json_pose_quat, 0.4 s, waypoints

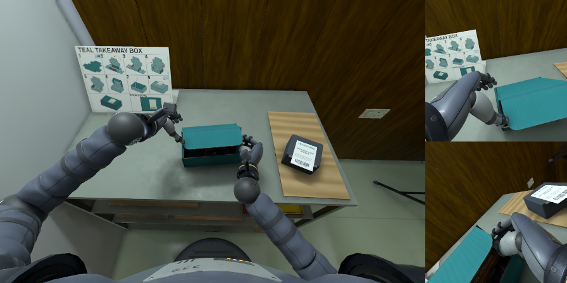R 509 -106 917, 84 41 -34, 44 -90 1, 0, tips 17 39 123, 23 54 126, 4 52 125, -12 49 120, -28 51 110. L 498 110 989, 14 -45 -88, -98 -21 -5, 79, tips 15 0 124, 21 -94 125, 4 -94 125, -12 -94 121, -28 -96 107. Base. Head 0 54. Camera 123 1 1437, 59 0 -81, 0 -100 0
{"right": {"position": [0.509, -0.106, 0.917], "rotation": [0.127, -0.798, -0.187, -0.559], "gripper": 0.000, "thumb": [0.017, 0.039, 0.123], "index": [0.023, 0.054, 0.126], "middle": [0.004, 0.052, 0.125], "ring": [-0.012, 0.049, 0.120], "little": [-0.028, 0.051, 0.110]}, "left": {"position": [0.498, 0.110, 0.989], "rotation": [0.134, 0.752, -0.612, 0.203], "gripper": 0.079, "thumb": [0.015, 0.000, 0.124], "index": [0.021, -0.094, 0.125], "middle": [0.004, -0.094, 0.125], "ring": [-0.012, -0.094, 0.121], "little": [-0.028, -0.096, 0.107]}, "base": [0.000, 0.000, 0.000], "head": [0.000, 0.943]}

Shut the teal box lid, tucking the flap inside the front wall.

{"right": {"position": [0.510, -0.106, 0.916], "rotation": [0.130, -0.798, -0.186, -0.558], "thumb": [0.015, 0.062, 0.112], "index": [0.021, 0.043, 0.121], "middle": [0.005, 0.047, 0.122], "ring": [-0.013, 0.050, 0.120], "little": [-0.027, 0.048, 0.109]}, "left": {"position": [0.506, 0.049, 0.995], "rotation": [0.111, 0.682, -0.722, 0.032], "thumb": [0.015, 0.001, 0.124]}}
